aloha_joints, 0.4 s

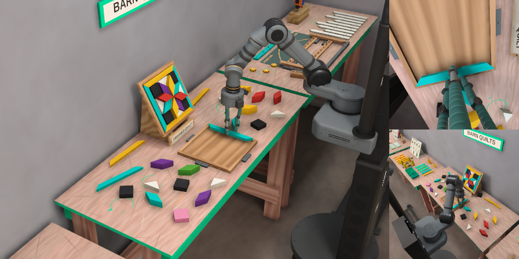R joints 3 -39 37 108 -7 39 -96, 510 218 43, 0 4 -100, 87 50 2, 35. Torso joints 763. Base. Camera -409 2010 1377, 44 -71 -55, -85 -53 0
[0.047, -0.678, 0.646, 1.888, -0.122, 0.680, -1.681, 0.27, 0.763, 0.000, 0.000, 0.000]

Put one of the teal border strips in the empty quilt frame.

[0.053, -0.684, 0.669, 1.896, -0.110, 0.643, -1.684, 0.23, 0.764, 0.000, 0.000, 0.000]
